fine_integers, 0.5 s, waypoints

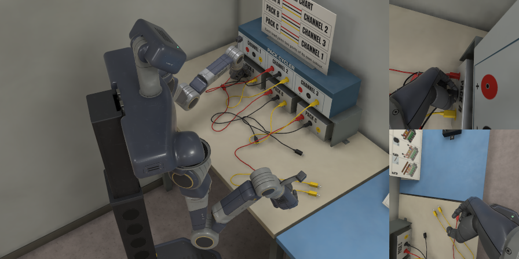R 420 -208 1031, 52 73 -44, 18 -60 -78, 13, tips 16 27 124, 15 67 125, 7 43 74, -10 40 66, -22 39 59. L 577 600 902, 74 4 -67, 50 -69 52, 0, tips 6 -39 122, 16 -59 126, 7 -45 63, -10 -43 56, -22 -42 51. Base. Camera -101 -1095 2266, 16 71 -69, 96 -28 -6
42020,-20831,103110,-20952,1080,-7089,1333,1561,2687,12381,1518,6707,12533,660,4334,7427,-998,4045,6607,-2173,3912,5914,57705,59993,90213,24089,10546,10979,0,618,-3906,12207,1607,-5904,12623,651,-4461,6254,-1006,-4251,5609,-2164,-4161,5129,0,0,0

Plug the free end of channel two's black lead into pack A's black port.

42252,-20703,103034,-20961,1087,-7074,1306,1623,2757,12384,1523,6762,12486,650,4357,7375,-1000,4045,6617,-2157,3872,5861,56863,59607,90074,24073,8789,10878,0,1739,-6070,11347,2073,-3131,11383,640,-4488,6326,-1056,-4208,5651,-2120,-4160,5127,32,10,-12
